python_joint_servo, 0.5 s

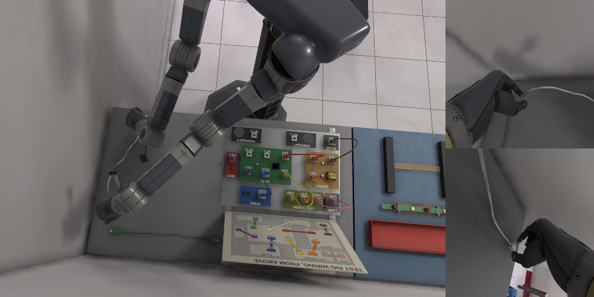R joints -36 48 -3 30 -38 -103 73, 494 -58 28, -40 -36 -84, 67 -74 0, 13, tips 15 27 124, 15 66 126, 6 43 74, -10 40 66, -21 39 60. L joints -3 57 27 40 0 -61 -20, 721 202 125, -2 -18 -98, -100 9 0, 3, tips 16 -33 125, 16 -58 126, 6 -44 66, -10 -42 58, -22 -41 53. Torso joints 649. Base. Camera 441 456 1206, -13 -20 -97, -86 52 1
right.servo_j([-0.620, 0.836, -0.058, 0.531, -0.670, -1.802, 1.277])
right.gripper.move(0.013)
right.move_thumb(0.015, 0.027, 0.124)
right.move_index(0.015, 0.066, 0.126)
right.move_middle(0.006, 0.043, 0.074)
right.move_ring(-0.010, 0.040, 0.066)
right.move_little(-0.021, 0.039, 0.060)
left.servo_j([-0.057, 0.995, 0.466, 0.694, 0.001, -1.073, -0.356])
left.gripper.move(0.003)
left.move_thumb(0.016, -0.033, 0.125)
left.move_index(0.016, -0.058, 0.126)
left.move_middle(0.006, -0.044, 0.066)
left.move_ring(-0.010, -0.042, 0.058)
left.move_little(-0.022, -0.041, 0.053)
torso.move(0.649)
base.move(0.000, 0.000, 0.000)

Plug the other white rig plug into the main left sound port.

right.servo_j([-0.622, 0.860, -0.048, 0.447, -0.660, -1.757, 1.329])
right.gripper.move(0.003)
right.move_thumb(0.015, 0.032, 0.125)
right.move_index(0.016, 0.057, 0.126)
left.servo_j([-0.056, 0.996, 0.466, 0.692, 0.001, -1.073, -0.356])
left.gripper.move(0.000)
left.move_thumb(0.017, -0.040, 0.123)
left.move_index(0.017, -0.051, 0.124)
left.move_little(-0.021, -0.041, 0.052)
